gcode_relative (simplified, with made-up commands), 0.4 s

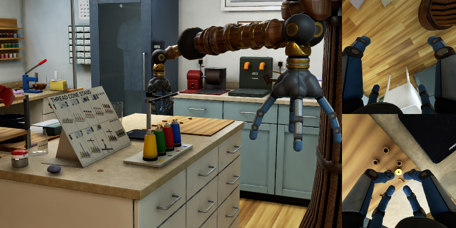R 766 -396 960, 0 0 -100, 98 -22 0, 42, tips 0 -31 179, 30 0 179, 0 31 179, -30 0 179. L 150 747 1098, 0 0 -100, 0 -100 0, 195, tips 0 110 179, 110 0 179, 0 -110 179, -110 0 179. Base. Camera 248 2052 1376, 18 -97 -17, -98 -18 0

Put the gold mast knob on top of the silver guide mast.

T1 G91 G1 X-0.6 Y0.6 Z-36.8 A0.0 B0.0 C0.0 S42.2
